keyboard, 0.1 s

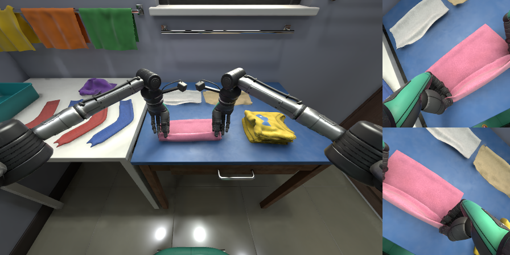R 102 420 373, -6 81 -59, -2 59 81, 0, tips 16 35 126, 21 51 126, 2 49 125, -12 47 122, -28 49 109. L -103 419 367, 8 80 -59, 2 -59 -81, 0, tips 16 -36 125, 20 -52 126, 2 -51 125, -12 -47 122, -28 -49 109. Base. Head 0 33. Camera 1206, 0 72 69, 100 0 0

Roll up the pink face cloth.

R> w1 k2 L> w1 k2
